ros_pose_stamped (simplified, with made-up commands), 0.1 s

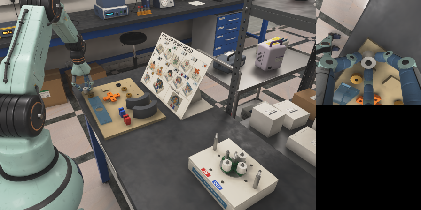R 394 404 42, 0 0 -100, 98 -21 0, 29, tips 0 -22 146, 20 11 146, -19 11 146. Base. Camera -112 -650 691, 58 58 -58, 70 -72 -3
pose: {position: {x: 0.3938, y: 0.4039, z: 0.0420}, orientation: {x: 0.779, y: 0.627, z: 0.000, w: 0.002}}
gripper: {position: 0.0286}
thumb: {thumb_x: 0.0000, thumb_y: -0.0223, thumb_z: 0.1461}
index: {index_x: 0.0196, index_y: 0.0109, index_z: 0.1463}
middle: {middle_x: -0.0189, middle_y: 0.0114, middle_z: 0.1463}
base: {forward: 0.0000, left: 0.0000, turn_left: 0.000}

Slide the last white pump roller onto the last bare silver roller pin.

pose: {position: {x: 0.3941, y: 0.4040, z: 0.0422}, orientation: {x: 0.779, y: 0.627, z: 0.001, w: 0.002}}
gripper: {position: 0.0212}
thumb: {thumb_x: 0.0000, thumb_y: -0.0194, thumb_z: 0.1461}
index: {index_x: 0.0164, index_y: 0.0093, index_z: 0.1463}
middle: {middle_x: -0.0154, middle_y: 0.0086, middle_z: 0.1464}
base: {forward: -0.0002, left: -0.0001, turn_left: 0.000}
